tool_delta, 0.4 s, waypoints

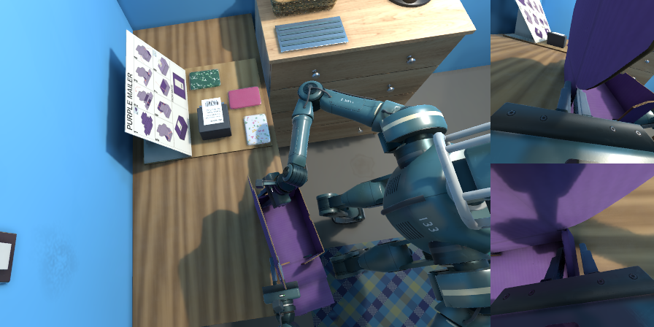R 13 1011 235, -47 87 -17, -33 0 94, 28. L 46 986 26, -17 12 98, 98 -1 17, 7. Base. Camera 1822, -5 94 35, 100 5 0

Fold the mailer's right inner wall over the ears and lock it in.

R499501502500500500472 L498501500498500500499 B500500500
